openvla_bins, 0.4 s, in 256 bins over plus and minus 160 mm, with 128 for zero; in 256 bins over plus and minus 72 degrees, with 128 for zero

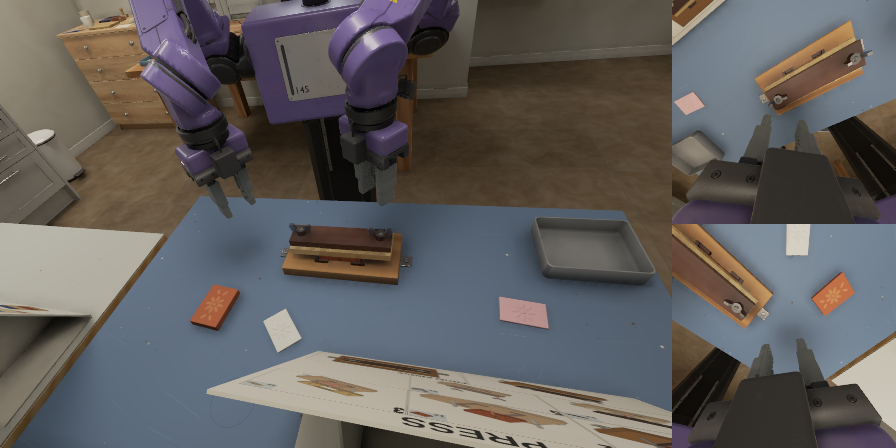R -172 -37 576, 13 71 69, -75 53 -40, 36. L 65 -56 544, 13 71 69, -61 -49 62, 36. Base. Camera 508, -14 -71 -69

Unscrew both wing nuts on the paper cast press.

185 133 138 122 98 98 97 131 152 140 136 172 170 97 128 128 128
